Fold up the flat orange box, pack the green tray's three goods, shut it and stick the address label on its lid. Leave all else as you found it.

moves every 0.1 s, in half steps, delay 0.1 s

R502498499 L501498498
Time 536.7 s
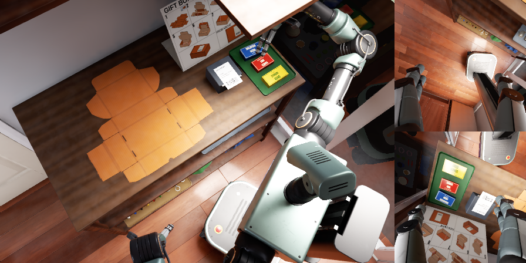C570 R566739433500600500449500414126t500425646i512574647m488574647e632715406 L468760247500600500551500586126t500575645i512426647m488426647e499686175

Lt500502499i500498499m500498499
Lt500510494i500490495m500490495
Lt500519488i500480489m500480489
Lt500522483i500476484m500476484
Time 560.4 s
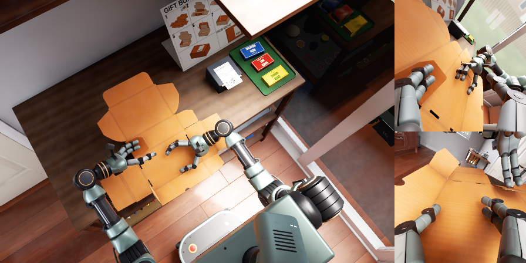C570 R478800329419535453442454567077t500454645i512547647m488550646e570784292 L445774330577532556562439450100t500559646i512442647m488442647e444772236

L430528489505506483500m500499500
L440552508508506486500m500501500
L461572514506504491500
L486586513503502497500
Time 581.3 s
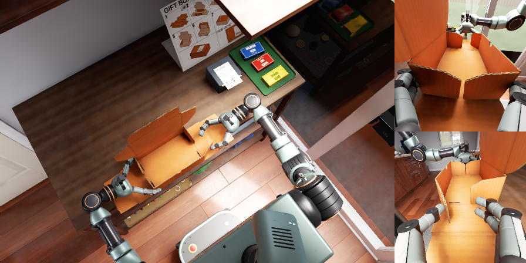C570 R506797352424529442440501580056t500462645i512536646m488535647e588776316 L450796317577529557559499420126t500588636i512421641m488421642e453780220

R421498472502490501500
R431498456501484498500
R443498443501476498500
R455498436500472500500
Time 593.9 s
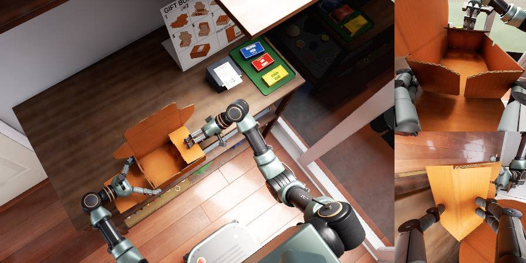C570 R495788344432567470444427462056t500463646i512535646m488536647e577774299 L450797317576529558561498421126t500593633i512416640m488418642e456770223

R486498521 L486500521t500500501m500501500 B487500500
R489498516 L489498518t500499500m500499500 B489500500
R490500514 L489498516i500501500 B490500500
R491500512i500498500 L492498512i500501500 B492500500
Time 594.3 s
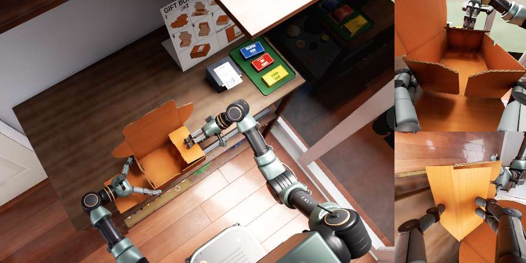C570 R495788344432567470444427462056t500463646i512535646m488536647e577771298 L450797317576529558561498421126t500595632i512414639m488416641e457765224

R494498509 L495498509i500501500 B494500500
R496500505 L496498505m500502501 B495500500
R497500503 L497498503t500497502i500504502m500503501
Ri500498500 Lt500496503i500505503m500504502
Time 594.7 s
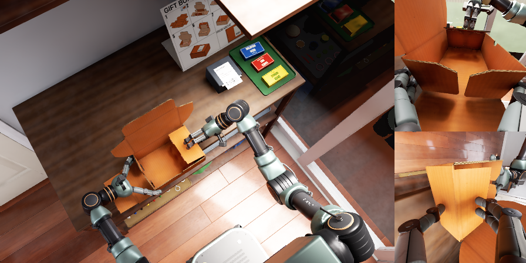C570 R495788344432567470444427462056t500463646i512535647m488536647e577770297 L450798317576529558561498421126t500595631i512413638m488416641e457763224

Lt500495504m500504502
Lt500494504i500506503m500505502
Ri500499500 Li500505503m500504502
Lt500496503i500503502m500502501
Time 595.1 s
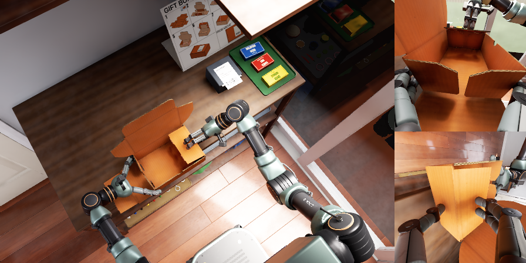C570 R495788344432567470444427462056t500463646i512535647m488536647e576770297 L450797317576529558561498421126t500594632i512415639m488417641e457763224

Lt500497502i500502501
Lt500498502
Lt500498501i500502501m500501500
Li500501501
Lt500498501
R501500498501500496500t500505500m500495500 Lt500496503i500505503m500503502
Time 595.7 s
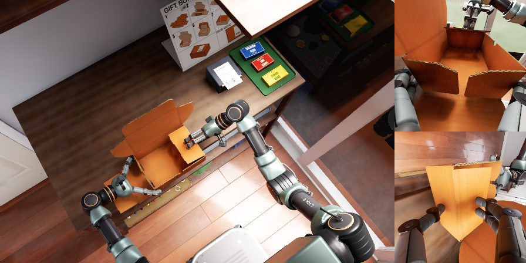C570 R495788344432567470444427462056t500463646i512535647m488536647e576770297 L450797317576529558561498421126t500595632i512413639m488416641e457763224

R496506499509498484500t500512500i500499500m500488500 Lt500488508i500513506m500510505
R492510500514498471500t500512500i500499500m500488500 Lt500478511i500521508m500519507
R490512499515496467500t500504498i500495499m500497499 Lt500473513i500525509m500524508
R491514495516496465500 Li500519506m500522507
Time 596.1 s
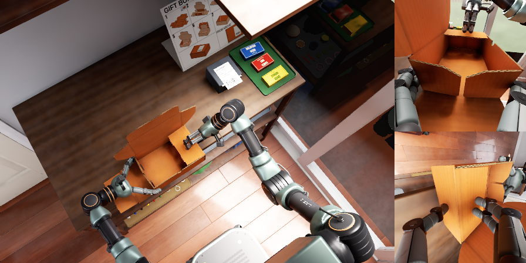C570 R495790345445580475433441455044t500470646i512534646m488530647e569768297 L449797317576529558561498421126t500589635i512421642m488420643e457763224

R491516494514496462500t500504499i500493500m500495499 Lt500477510i500518506m500523507
R493518494514496462500t500505500i500494500
R495518496514496462500t500504500i500496500
R495522495514496462500
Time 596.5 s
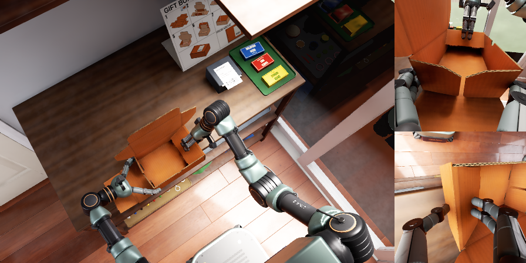C570 R494793345470594483422466448037t500473645i512528646m488527646e557763294 L449797317576529558561498421126t500589636i512421642m488420643e457763224

R495524495514496464500
R497526495511498468500t500504500i500498500m500496500
R499524496509500475500
R501524498507500483500t500505499i500496500m500496500 Lm500524507
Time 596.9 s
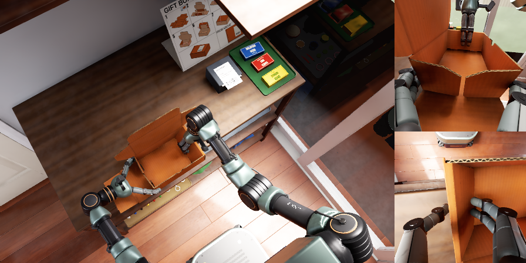C570 R493798344492599491417489445035t500474645i512526646m488525646e548759291 L449797317576529558561498421126t500589636i512421642m488420643e457763224

R502520499505500491500t500507499i500495500m500495500
R502518499t500508498i500495499m500495499
Rt500508498i500495499m500494499
R501508496t500509498i500495499m500494499
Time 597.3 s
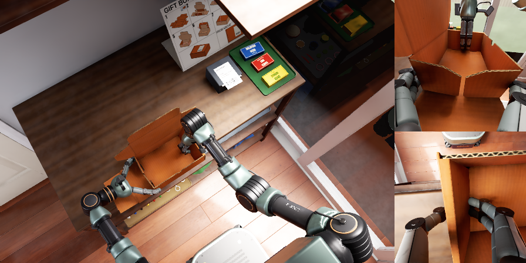C570 R494800345496600494417493445027t500477644i512522645m488522645e548758290 L449797317576529558561498421126t500589636i512421642m488421643e457763224

Rt500509498m500494499
Rt500510498i500495499m500494499
Rt500511498i500495499m500493499
Rt500511497i500494499
R501504496497500503500t500512496i500494498m500492498
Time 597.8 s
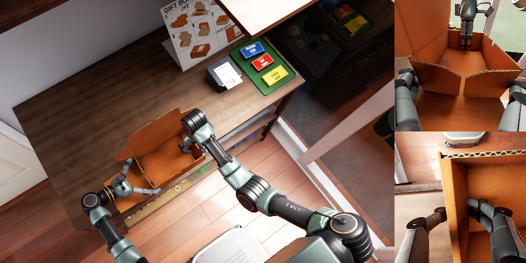C570 R494800345496600494417494445024t500479645i512520645m488520646e548759290 L449797317576529558561498421126t500589636i512421642m488421643e457763224

R504506499492500512500t500513496i500493498 Lt500478510i500517506m500525508
R510506503490500522500t500514495i500492497m500491497
R514506504488500528500m500490497
R514506504488500530500i500489497m500488496
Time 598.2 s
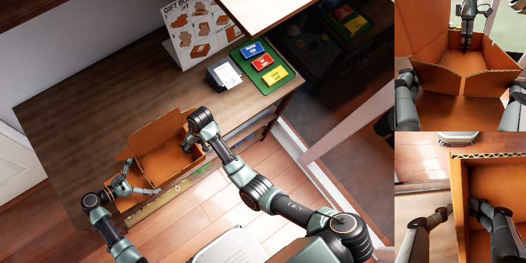C570 R495801345483598488419480445022t500482643i512522646m488522646e553762292 L449797317576529558561498421126t500589635i512421642m488421643e457763224

R512504503488502528500i500487496m500485495
R510502503489502526500i500485495m500483494
R506502500493502517500i500483493m500482493
R504500499t500511497i500482493m500480492 Lt500481509i500513505m500521507
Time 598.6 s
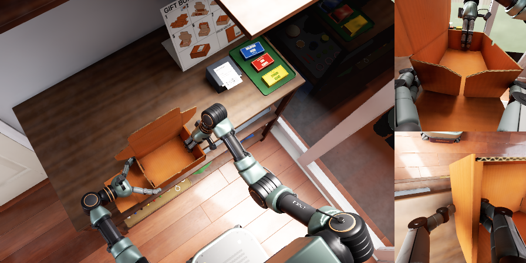C570 R496801346468593483423463448019t500485642i512521646m488521647e561766294 L450797317576529558561498421126t500590635i512422642m488421643e457763224

Lt500488506i500508503m500516505
Rt500512497i500483494m500482493 Lt500492504i500504502m500512504
Rt500513496 Lt500483508i500512505m500520507
R502500499496500505500 Lt500478510i500517506m500525508
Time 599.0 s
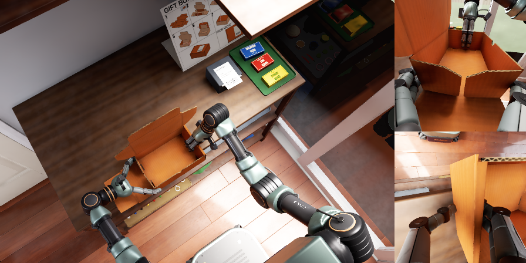C570 R496801346467593483423463448012t500486642i512516645m488516646e561766294 L450797317576529558561498421126t500590635i512421642m488421643e457763224

R502500499494500513500t500516495i500483493m500482493 Lt500478510
R502498499494502513500t500516494m500481492
Rt500516494i500482492m500481491 Lt500478510
R499498498499500504500t500517493i500482492m500481491 Lt500483508i500511504m500520506
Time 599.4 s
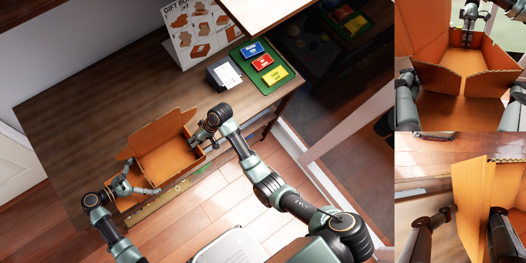C570 R497801346462590480425457450005t500489642i512511644m488511645e564767294 L449797317576529558561498421126t500590635i512422643m488421643e457763224

Rt500518493m500483492 Lt500487507i500508503m500516506
Lt500490506i500505502m500514505
Lt500487507i500508503m500517506
Lt500479510i500515505m500524507
Rt500509496i500491496m500491496 Lt500477510m500525507
Rt500499500i500499500m500499500 Lt500472513i500520508m500530509
R497496497t500498500i500501500m500501500 Lt500479511i500515506m500524508
Rt500498500i500503500m500503500 Lt500483509i500511505m500521507
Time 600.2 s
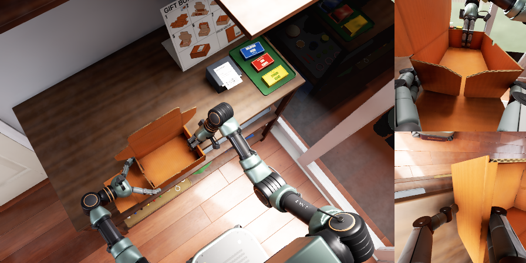C570 R497801346461590480425457450007t500488643i512512645m488512646e564767294 L449797317576529558561498421126t500590635i512422643m488421644e457763224

Rt500498500i500504500m500504500 Lt500477511i500517506m500527508
Rt500493500i500508500m500508500 Lt500477511i500516506m500526508
R501500498t500490502i500508501m500508501 Lt500478511i500515506m500525508
Rt500489502i500507501m500507501 Lt500479510
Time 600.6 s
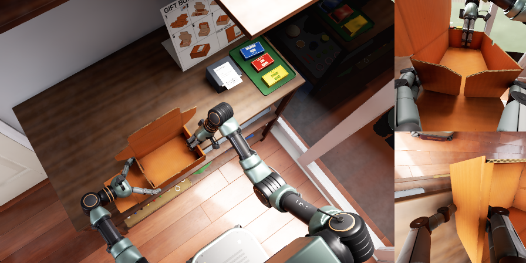C570 R496800346461590480425456450015t500484643i512516645m488517645e564767294 L449797317576529558561498421126t500590635i512422643m488421644e457763224

Rt500494502 Lt500480510i500514505m500524507
Rt500495501i500503501 Lt500481509i500512504m500522507
Rt500495502 Lt500483509i500511504m500521507
Rt500494502m500501500 Lt500484508i500510504m500520507
R501490502505500497500
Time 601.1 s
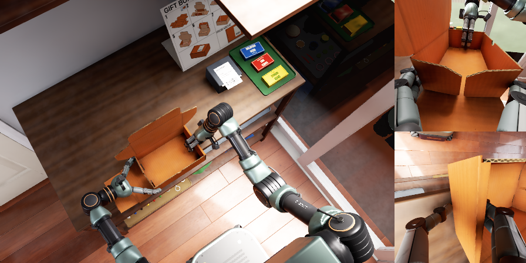C570 R496800346461590480425456450029t500477644i512524646m488523646e564767294 L449797317576529558561498421126t500591635i512421643m488421644e457763224

R497474503510502492500t500493502
R492454506518502486500t500497501
R491438510526504482500t500502499
R494430515528504481500t500503499
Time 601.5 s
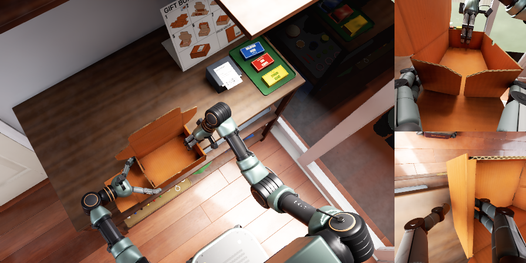C570 R495794348467594489422467447035t500472646i512524646m488524646e558765292 L450797317576529558561498421126t500590635i512421643m488421644e457763224

R498432516526504480500
R501448513521502485500
R503476505t500501500
hold
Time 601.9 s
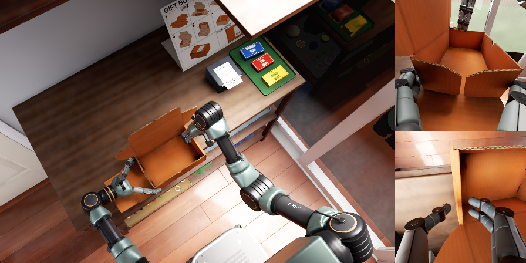C570 R495782351478597506418485445032t500474645i512524646m488524646e551761290 L450797317576529558561498421126t500590635i512421643m488421644e457763224

hold
Li500509504
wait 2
R504500501
Lt500485508
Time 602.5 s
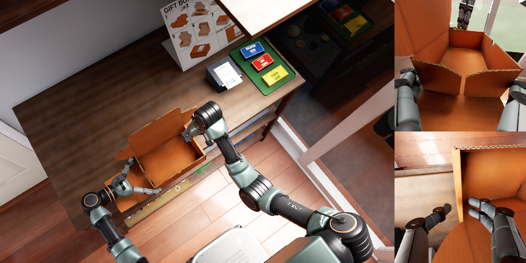C570 R495782351479597506418485445032t500475645i512524646m488524646e551761291 L450797317576529558561498421126t500590635i512421643m488421644e457763224

Li500509504
hold
Li500508503m500519506
Lt500486507
Li500507502
R500498500 Li500507503
R499498502 Lt500483509i500509504m500521507
R499498502500498500500 L501500496500498500500t500480510i500512505m500524508
hold
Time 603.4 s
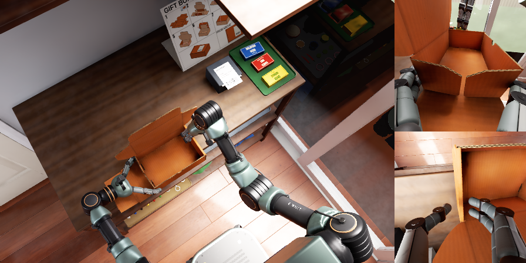C570 R495782352479597506418485445032t500475645i512524646m488524646e551760291 L450797317576529558561498421126t500590635i512421643m488421644e457764224

R502498501 L502500499i500511504m500524507
Lt500482509i500510504m500523507
hold
Lt500484509i500508504m500521507
Li500508503
Lt500488506i500506502m500515505
R510500503502500501500 Lt500496502i500502501m500505502
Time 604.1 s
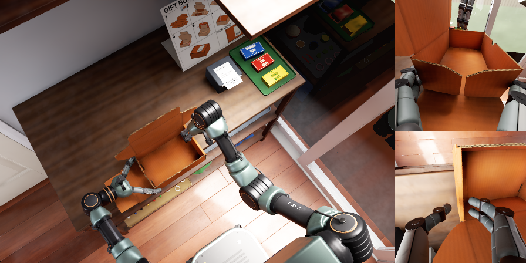C570 R495782352479598506418485444032t500475645i512524646m488524646e551760292 L449797317576529559562498421126t500591635i512421643m488421644e457764224

R517500507 Lt500500499i500499500m500499500
R521500508502502501500 Lt500502499i500498499m500498499
R519498507 L501498496t500503498i500497498m500497498
R511500505502500501500 L494496492t500504497i500496497m500497497
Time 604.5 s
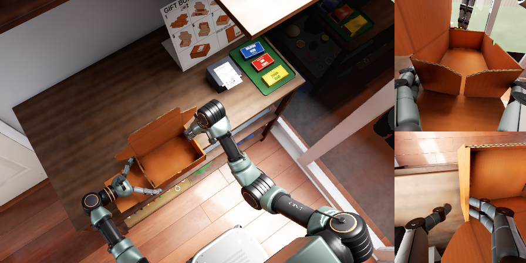C570 R498782354478597507418486445032t500475645i512524646m488524646e553762292 L450798317575529559562498421126t500594633i512418642m488418643e457764224

R504504501 L485494488t500508492i500486491m500484488
R502514499 L474494481t500505495m500485490
R503526497 L468494475t500501499m500489493
R502540499i500501501 L462494471t500498502i500496497
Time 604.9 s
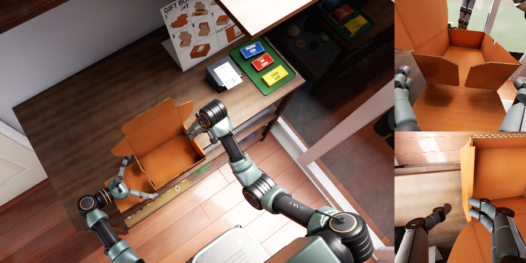C570 R498783354477597508418485444032t500475645i512523645m488524646e554762292 L444797313575529559562498421126t500599628i512406634m488404633e454762222

R504552499i500501502 L465496476m500499499
R506552500i500502504 L478498488
Ri500503506 Lt500499501
Ri500503507
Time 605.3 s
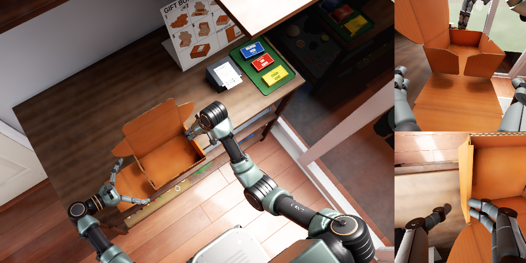C570 R498784354475597508419484444031t500475645i512522641m488524646e555762292 L439796309575529559562499421126t500597630i512404633m488403632e451760222

Ri500503508
Ri500504509
Ri500505509
Ri500506509
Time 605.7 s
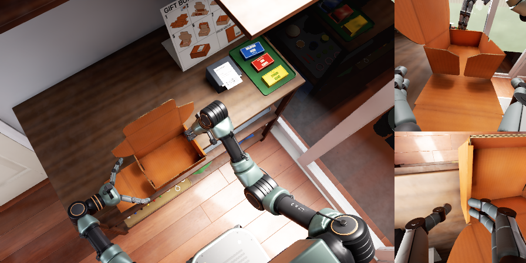C570 R498784354475597507419483444031t500475645i512522643m488524646e555762293 L439796309575529559562499421126t500597630i512404633m488403632e451760222

Ri500507509 L503500505
hold
hold
hold
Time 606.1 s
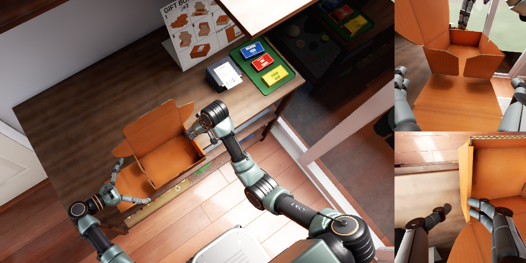C570 R498784354475596507419483444031t500475645i512522646m488524646e555762293 L440796309575529559562499421126t500597630i512404633m488403632e451760222

Ri500508507
R506536500499500489500 L496498484t500492507i500509506m500509506
R506504502495500488500i500509507 L491496444t500489509i500512508m500513508
R484486489488498491500 L491496411500498500500t500488509i500511508m500511508
R445478464484498500500i500507502 L495496397506494500500t500487508i500512507m500511507
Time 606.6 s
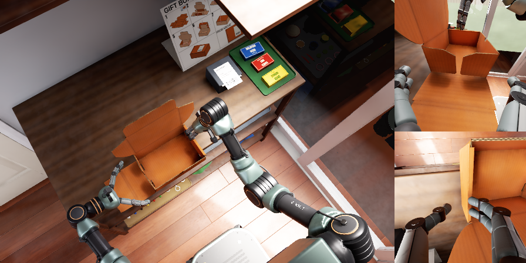C570 R499783354478598502418483445033t500475645i512526651m488524646e553759296 L438796302575530559562498422126t500589637i512412638m488412638e451767210

R420468445481496507500i500498497 L503500399516488500500t500487507i500513507m500512507
R413468439478496511500i500495495 L512510418525482501500t500489505i500513505m500513506
R424492450479498509500 L518520441529478500500t500492502i500510503m500512503
R449532467484498506500i500498497 L517524459531476500500t500495501i500510501m500510501
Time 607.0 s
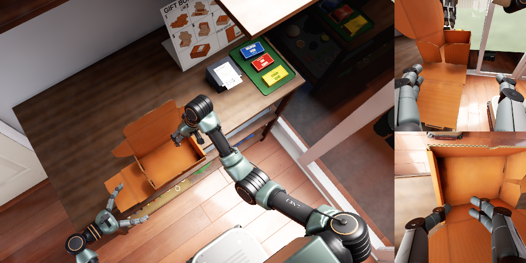C570 R481778343474596486421471446032t500475645i512525648m488524646e544751295 L439797283568522570570508429126t500574645i512427646m488426646e456773184

R473568484490498506500 L517526469531476500500t500497500i500513500m500513500
R491590494 L519526470531476500500t500497500i500513500m500513500
R501594498 L520526466531476502500t500492500i500512500m500512500
R503582497 L520524466531476502500t500490500i500513500m500513500
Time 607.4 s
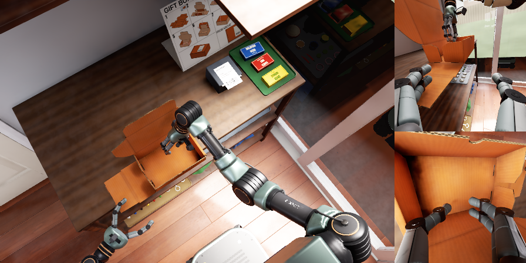C570 R475793340472594480422466447032t500475645i512524646m488524646e545753294 L442802277554504584581523446110t500569645i512442646m488442646e464776171

R504558499 L520528466531476500500t500490500i500513500m500513500
R504526499 L519530470531476500500t500491500i500513500m500513500
Rt500496502 L512544480527478501500t500491500i500512500m500512500
Rt500493503 L498562499520484501500t500491500i500505500m500505500
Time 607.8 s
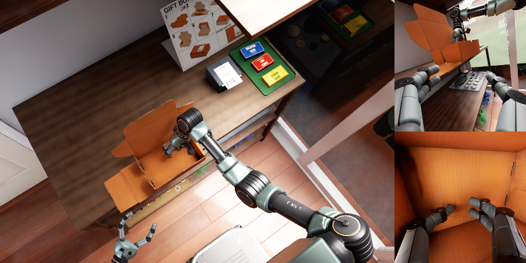C570 R476801340471594482422466447026t500481643i512524646m488524646e546754294 L445808269538485591589533468082t500556646i512458646m488457646e473779169

Rt500491504 L484554521512490501500t500490500i500505500m500505500
R499518496t500490504 L474530541t500489500
Rt500489504 L467510551t500489500
Rt500488505 L462500554t500499500i500502500m500502500
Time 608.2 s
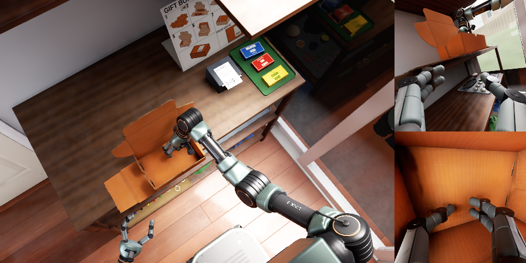C570 R476801340472594482422466447026t500481643i512524646m488524646e546754294 L441817275532477592590536477063t500544646i512463646m488463646e469780184

Rt500486505 L471496544t500491499i500509499m500509499
Rt500486505 L486498521500500500500t500498500i500501500m500501500
Rt500485505 L496500505t500489498i500506499m500506499
Rt500484505 Lt500499500i500496501m500496501
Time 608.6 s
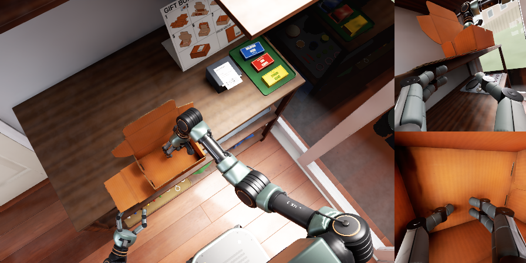C570 R476800340472594482422466447027t500479644i512524646m488524646e546754293 L437817282533477592590536477052t500537645i512468646m488468646e466778192

Rt500483505 Lt500501500
hold
Rt500483504 Li500498500m500498500
Rt500482504 L498502499
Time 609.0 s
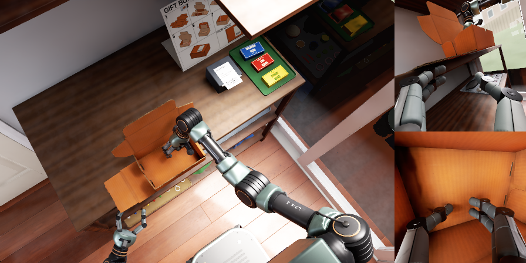C570 R475800340472594482422466447029t500478645i512524646m488524646e546754293 L437816282533477592590536477055t500537645i512465647m488465647e466778191

hold
Rt500481504
Rt500481504 L499500502
Rt500481504
Rt500481504 L498498501499500502500
L494486500502504515500
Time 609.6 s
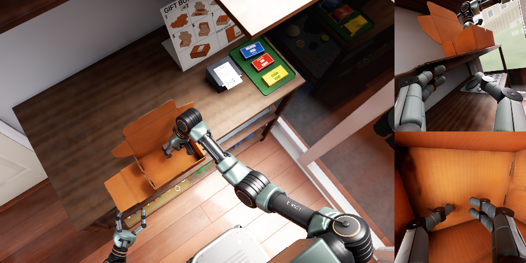C570 R475800340472594482422466447029t500477645i512524646m488524646e546754293 L436817281533477592590536477055t500537645i512464647m488464647e465778191

L489472501505508528500
L487464503505510535500
L488462505505512535500
Rt500481503 L489460509506514533500
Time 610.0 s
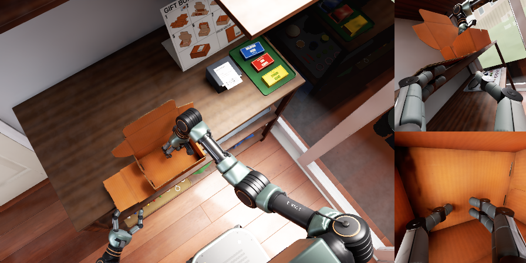C570 R475800340472594482422466447030t500477645i512524646m488524646e546754293 L434811281542482589580554473055t500537645i512464647m488465647e462777189

L490454514508516533500
L495456517506516533500
L498456522506516533500i500498500
L499456527506518531500i500497500
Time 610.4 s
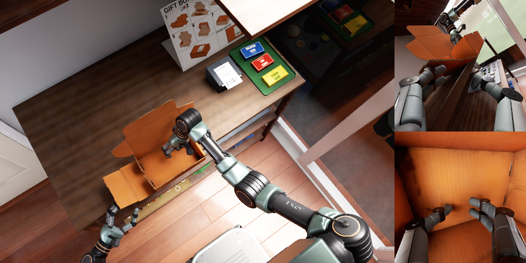C570 R475800340472594482422466447031t500476644i512524646m488524646e546754293 L433802283555490583560573468054t500537645i512466646m488464647e456774191

Rt500482504 L502458530506518531500
L505458535504516532500i500496500
L509462536502516532500
L512462539501516534500i500497501
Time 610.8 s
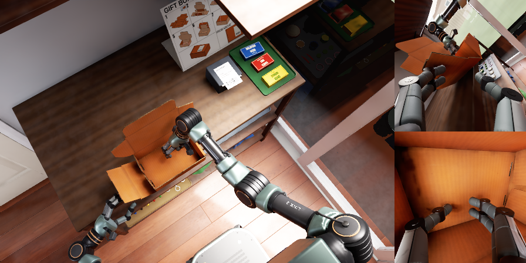C570 R475800340472594482422466447031t500476644i512524646m488524646e546754293 L434793289566501575537586465055t500537645i512465646m488464647e452771197

L516464542501514534500i500497501
L518468542501512534500
Rt500483504 L519472545501512534500
L521478545501512534500
